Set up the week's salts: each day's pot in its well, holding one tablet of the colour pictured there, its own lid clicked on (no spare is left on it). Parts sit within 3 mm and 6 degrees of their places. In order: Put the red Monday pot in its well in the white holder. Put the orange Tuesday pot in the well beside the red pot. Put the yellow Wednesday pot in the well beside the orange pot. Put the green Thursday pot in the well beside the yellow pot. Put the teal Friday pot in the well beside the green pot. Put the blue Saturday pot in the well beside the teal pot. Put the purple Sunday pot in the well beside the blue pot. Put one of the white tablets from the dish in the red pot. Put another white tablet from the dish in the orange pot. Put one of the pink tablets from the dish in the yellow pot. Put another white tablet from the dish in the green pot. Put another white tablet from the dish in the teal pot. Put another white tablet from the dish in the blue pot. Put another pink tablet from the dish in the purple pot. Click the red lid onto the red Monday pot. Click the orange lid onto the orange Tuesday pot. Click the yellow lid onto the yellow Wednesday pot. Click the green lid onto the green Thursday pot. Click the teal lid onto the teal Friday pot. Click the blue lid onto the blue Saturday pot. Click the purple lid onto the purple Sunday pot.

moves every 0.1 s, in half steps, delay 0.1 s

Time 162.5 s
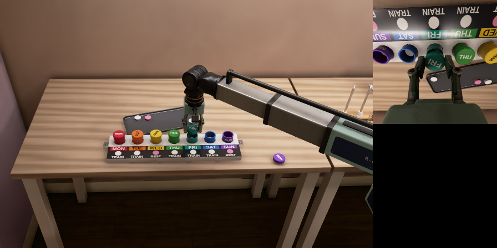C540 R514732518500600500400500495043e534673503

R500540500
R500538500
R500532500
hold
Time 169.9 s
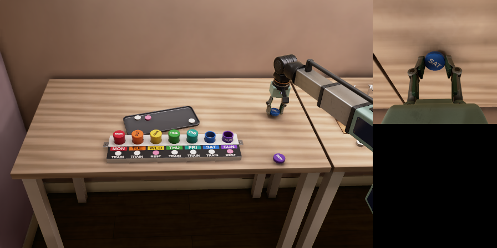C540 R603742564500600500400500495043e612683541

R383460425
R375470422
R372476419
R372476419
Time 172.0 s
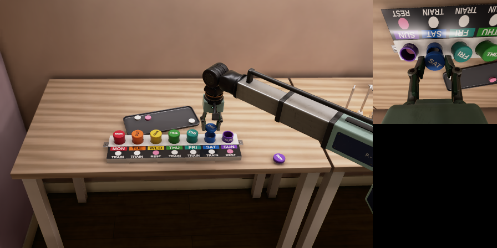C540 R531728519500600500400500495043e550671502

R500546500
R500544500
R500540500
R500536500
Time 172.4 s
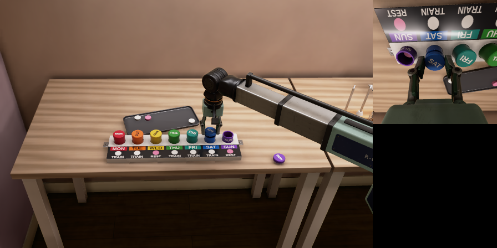C540 R531734519500600500400500495043e550676502

R500530500
hold
R500516500
R500500500
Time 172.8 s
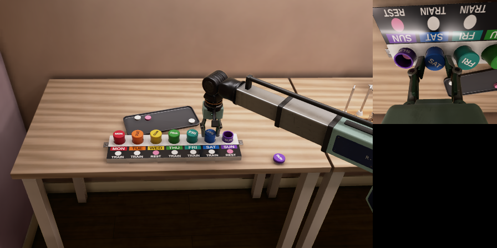C540 R531736519500600501400500495043e550678503

R500490500
R500484500
R500482500
hold
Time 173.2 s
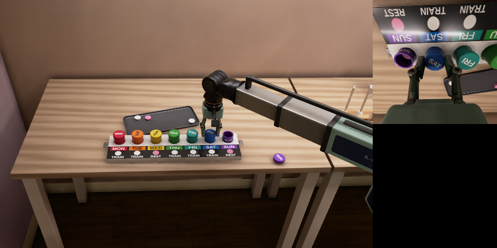C540 R531736519500600500400500495043e550678502

hold
hold
hold
R500508500
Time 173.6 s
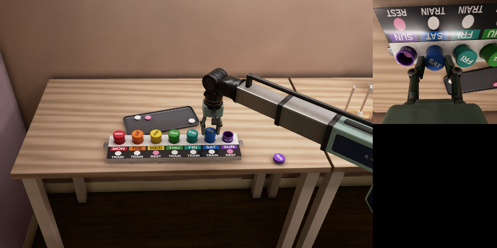C540 R531734519500600500400500495043e550676502

R500516500
R500520500
R498516499500500500513
hold
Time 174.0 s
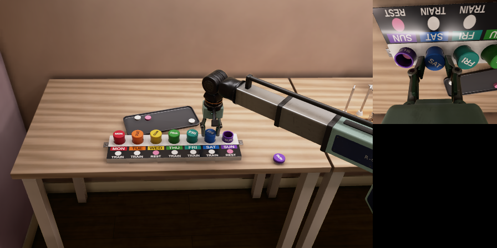C540 R531736519500600500400500495043e550678503

hold
hold
hold
hold
R502480501
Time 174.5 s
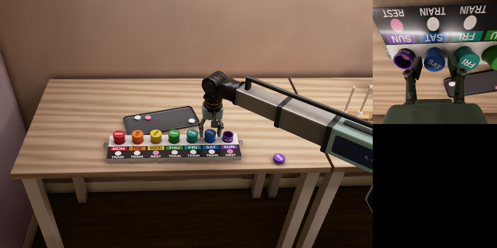C540 R531737519500600500400500495056e550678502

R507462501
R534448503
R568450502500500500467
R601470504
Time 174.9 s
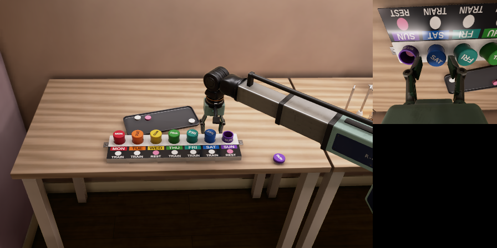C540 R533731519500600500400500495056e551675502

R615494503
R600520502
R571538502
R540550502
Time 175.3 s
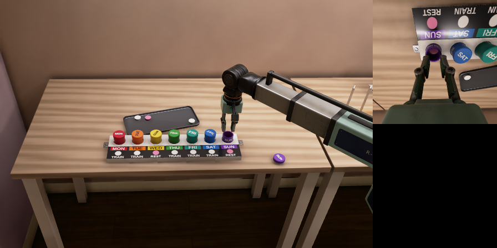C540 R549730520500600500400500495023e566672502

R517554501
R507554501
R502548501
R500536500
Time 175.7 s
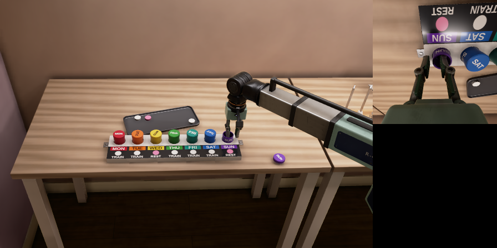C540 R553738520500600500400500495023e570679502

R500522500
R500510503
R502506504
hold
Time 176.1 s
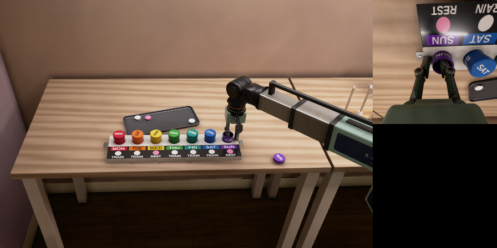C540 R553742520500600500400500495023e570683502

R502504504
hold
hold
hold
R500466500
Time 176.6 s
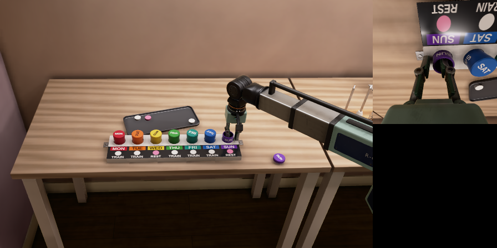C540 R553742520499600500400499495023e570683502

R501434498498502499540
R513432490
R532454480500500500500
R559484466
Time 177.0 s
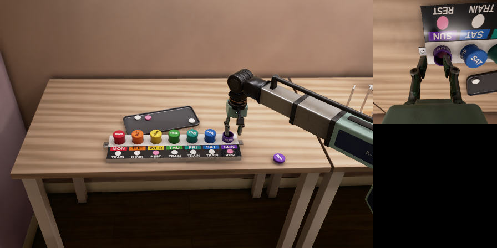C540 R554734520500600500400500496047e571677502

R584498453
R603506443
R614508436
R619508435
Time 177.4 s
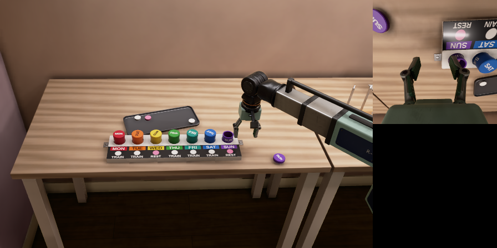C540 R566733513500600500400500495063e581675495

R620508434
R616510436
R609514438
R589520449
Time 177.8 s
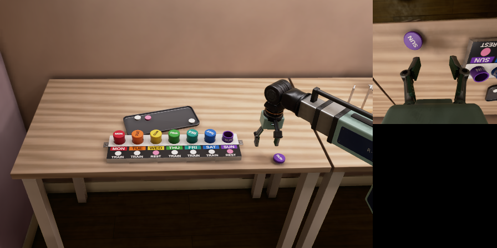C540 R585735503499600500400499495063e599676485

R568524463
R539518478
R519510490
hold
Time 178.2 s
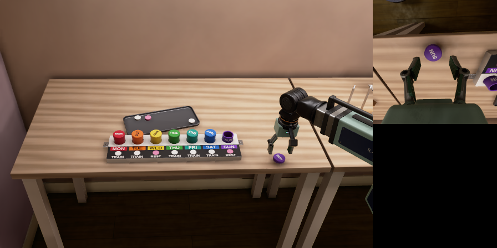C540 R595738497499600500400499495063e610678477

hold
hold
R501526498
R501548498
R501554498
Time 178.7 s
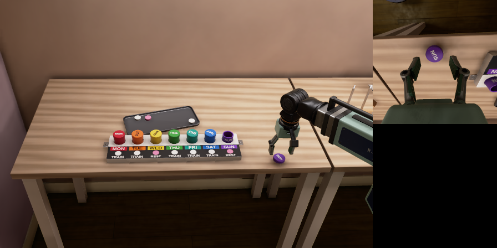C540 R595738497500600500400500495063e610679477

R500542500
hold
R500510500
hold
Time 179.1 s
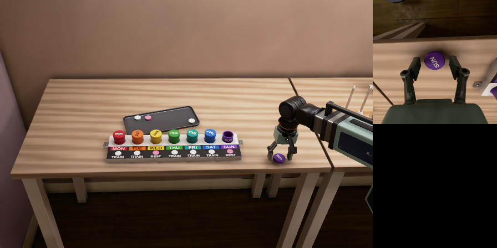C540 R595746497500600500400500495063e610685477

R500502500500500500471
hold
hold
hold
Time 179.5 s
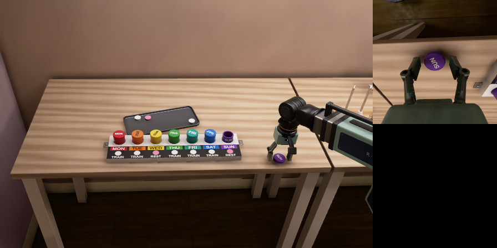C540 R595746497500600500400500495063e610685477

hold
hold
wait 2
R492480504
R479462509
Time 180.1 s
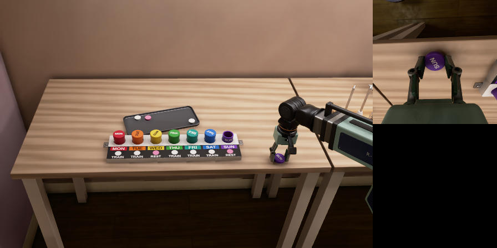C540 R595746497500600500400500495042e610685477

R451444524
R420436540
R393440554
R375448562
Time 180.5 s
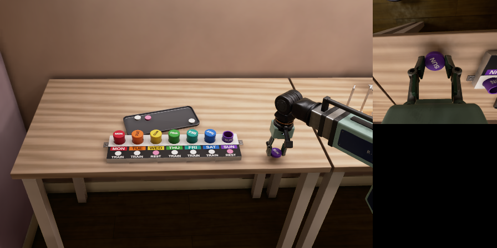C540 R590739499500600500400500495042e605680480

R367456566
R364460569
R365464567
R371470564
